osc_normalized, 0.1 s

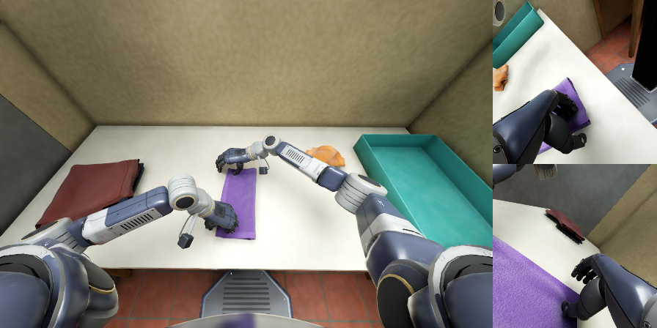R 529 84 35, 0 38 -92, 2 92 38, 49, tips 16 11 124, 21 75 125, 4 75 125, -13 76 122, -28 78 109. L 288 94 32, 0 24 -97, 2 97 24, 45, tips 15 -18 124, 21 -79 126, 3 -78 125, -12 -76 122, -28 -77 109. Base. Head 0 52. Camera 108 0 620, 62 0 -79, 0 -100 0

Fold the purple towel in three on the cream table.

[0.000, 0.000, 0.000, 0.000, 0.000, 0.000, 0.01, 0.000, 0.000, 0.000, 0.000, 0.000, 0.000, 0.000, 0.000, 0.000, 0.000, 0.000, 0.000, 0.000, 0.000, 0.000, 0.001, 0.003, 0.002, 0.000, 0.000, 0.000, 0.13, 0.000, 0.000, 0.000, -0.003, 0.008, -0.004, 0.000, 0.008, -0.004, 0.000, 0.000, 0.000, 0.000, 0.000, 0.000, 0.000, 0.000, 0.000, 0.000, 0.000]
